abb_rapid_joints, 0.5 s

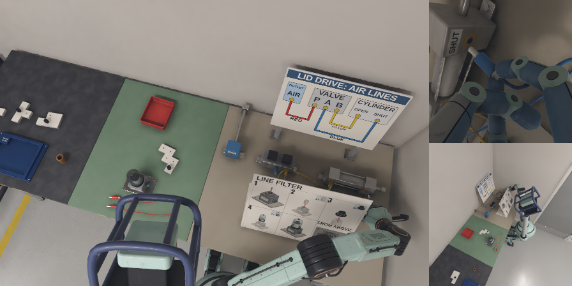R joints 58 32 85 58 55 92, 435 -451 64, 61 9 -79, -79 9 -61, 16, tips 0 29 103, 9 -2 142, -10 0 143. Torso joints 154. Base. Camera -4 64 1408, 37 11 -92, 28 -96 0
MoveAbsJ [58.4,32.3,85.1,58.0,54.5,91.9], vmax, fine, tool0;
g_MoveTo 16.0;
Set_thumb [0.0,28.8,102.8];
Set_index [8.6,-1.8,141.9];
Set_middle [-10.4,-0.1,143.0];
Set_torso [154.0];
Set_base [0.0,0.0,0.0];

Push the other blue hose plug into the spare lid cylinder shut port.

MoveAbsJ [56.8,33.3,87.2,63.1,51.2,88.3], vmax, fine, tool0;
g_MoveTo 12.9;
Set_thumb [0.0,28.8,102.9];
Set_index [-8.4,-2.9,132.0];
Set_middle [7.2,-2.5,132.8];
Set_base [0.0,0.2,0.0];
